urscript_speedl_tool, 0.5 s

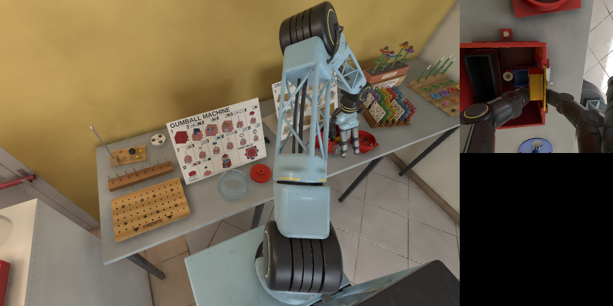R 517 828 714, 8 99 -8, 32 -10 -94, 16, tips 0 -20 175, 30 108 170, 0 19 177, -30 95 176. Base. Camera 919, 0 80 60, 100 0 0

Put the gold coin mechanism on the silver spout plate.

speedl(in_tool([0.004, 0.007, -0.066, 0.00, 0.00, 0.00]), a=5)
rq_move(218)
set_thumb([0.000, -0.021, 0.005])
set_index([0.000, 0.002, -0.002])
set_middle([0.000, 0.029, 0.006])
set_ring([0.000, 0.004, -0.002])
set_base([0.000, 0.000, 0.000])
